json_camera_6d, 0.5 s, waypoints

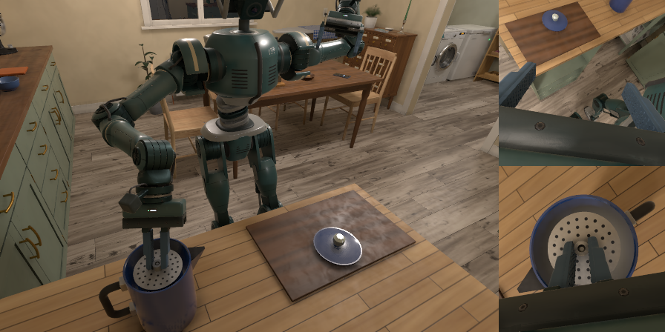R -181 188 548, 1 100 6, -100 2 -7, 17. L 288 -390 921, -29 94 -19, -95 -26 18, 110. Base. Camera 637, 3 -82 -57
{"right": {"position": [-0.181, 0.188, 0.548], "rotation": [0.068, 0.055, -0.996, -0.998, 0.018, -0.067], "gripper": 0.017}, "left": {"position": [0.288, -0.390, 0.921], "rotation": [-0.117, -0.236, -0.965, -0.949, -0.260, 0.179], "gripper": 0.110}, "base": [0.000, 0.000, 0.000]}

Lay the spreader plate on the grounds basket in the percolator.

{"right": {"position": [-0.181, 0.195, 0.553], "rotation": [0.068, 0.054, -0.996, -0.998, 0.017, -0.067], "gripper": 0.000}, "left": {"position": [0.288, -0.390, 0.921], "rotation": [-0.117, -0.236, -0.965, -0.949, -0.259, 0.179], "gripper": 0.110}, "base": [0.000, 0.000, 0.000]}
